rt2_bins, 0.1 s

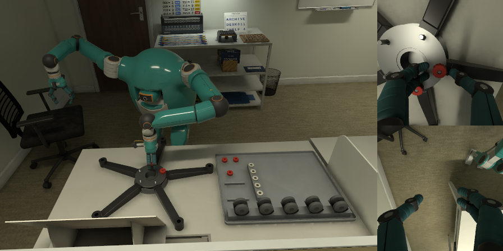R 284 -472 193, 1 0 -100, -35 94 0, 67, tips 0 -43 145, 12 41 147, -12 42 147. L 484 160 57, 1 0 -100, -94 -34 -1, 39, tips 0 27 145, 12 -29 147, -12 -29 147. Base. Camera 1268 613 872, -78 -27 -56, -31 95 -3

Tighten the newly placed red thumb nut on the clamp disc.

0 128 128 128 128 128 128 119 128 128 128 128 128 128 128 128 128 128 128 129 128 128 128 178 128 128 128 128 130 128 128 129 128 128 128 128
